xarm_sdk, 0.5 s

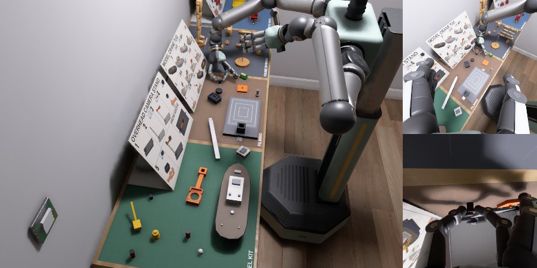R 578 -173 21, -24 70 -67, -97 -24 10, 14, tips 0 -16 145, 23 91 137, 0 16 146, -23 93 137. L 390 158 460, 48 -60 -64, -83 -55 -11, 126, tips 0 76 145, 23 -74 147, 0 -74 147, -23 -74 147. Base. Camera 410 1374 1188, 12 -69 -72, -98 -18 1
right.set_servo_cartesian([577.6, -173.2, 20.8, 171.8, 47.5, -82.4])
right.set_gripper_position(94)
right.move_thumb(0.0, -15.5, 144.8)
right.move_index(23.0, 91.4, 137.5)
right.move_middle(0.0, 16.2, 146.5)
right.move_ring(-23.0, 93.3, 136.9)
left.set_servo_cartesian([390.3, 157.7, 460.3, -170.3, -49.5, -63.7])
left.set_gripper_position(850)
left.move_thumb(0.0, 75.8, 144.9)
left.move_index(23.0, -74.1, 146.5)
left.move_middle(0.0, -74.1, 146.5)
left.move_ring(-23.0, -74.1, 146.5)
base.move(0.0, 0.0, 0.0)

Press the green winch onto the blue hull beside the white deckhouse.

right.set_servo_cartesian([577.5, -173.0, 20.8, 171.8, 47.5, -82.4])
right.set_gripper_position(218)
right.move_thumb(0.0, -25.7, 144.8)
right.move_index(23.0, 101.6, 130.1)
right.move_middle(0.0, 24.4, 146.5)
right.move_ring(-23.0, 99.0, 132.2)
left.set_servo_cartesian([390.1, 157.6, 460.4, -170.3, -49.5, -63.7])
base.move(0.0, -0.1, 0.0)
